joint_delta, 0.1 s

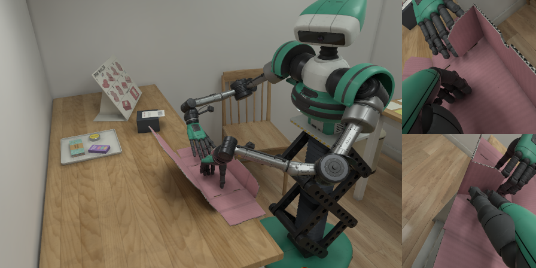R joints 39 44 -36 84 93 -78 -71, 481 -194 849, -1 11 -99, 3 99 11, 29, tips 55 104 74, 26 143 97, 4 153 102, -18 145 97, -40 122 87. L joints 49 24 -45 83 73 -76 -50, 507 31 866, 3 0 -100, -6 100 -1, 78, tips 14 0 124, 22 -92 125, 4 -93 125, -13 -93 122, -28 -93 108. Torso joints 281. Base. Camera 907 962 1605, -30 -83 -47, -93 36 -2

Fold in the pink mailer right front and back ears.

R555459450494435477543501t500500500i500500500m501500500r501499501l500502497 L494498497487498506494485t504495500i499499501m499503501r500500500l500499499 B500500500
